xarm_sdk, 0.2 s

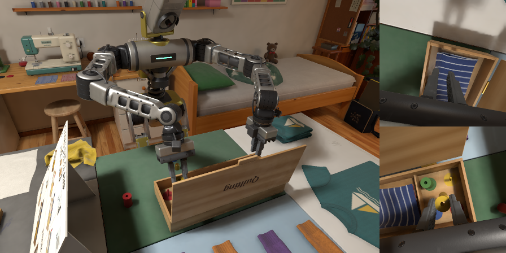R 617 -117 111, 39 0 -92, 1 -100 0, 27. L 582 200 112, 0 0 -100, 100 1 0, 17. Base. Camera 1121 -311 648, -77 34 -53, 39 92 3
right.set_servo_cartesian([616.9, -116.9, 110.5, 180.0, -22.7, 0.4])
right.set_gripper_position(205)
left.set_servo_cartesian([582.2, 199.6, 111.5, 179.9, -0.2, 90.4])
left.set_gripper_position(135)
base.move(0.0, 0.0, 0.0)

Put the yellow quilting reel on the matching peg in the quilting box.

right.set_servo_cartesian([655.4, -134.9, 105.5, 179.9, -23.0, 0.5])
right.set_gripper_position(144)
left.set_servo_cartesian([582.2, 199.7, 111.4, 179.9, -0.2, 90.4])
